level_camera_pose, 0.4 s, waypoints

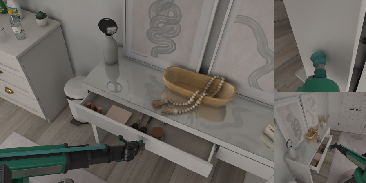R 25 1225 705, 36 64 68, 17 -76 62, 40. Camera 1261, 0 75 66, 100 0 0
R506806426536564568517424562040

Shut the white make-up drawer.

R516806445
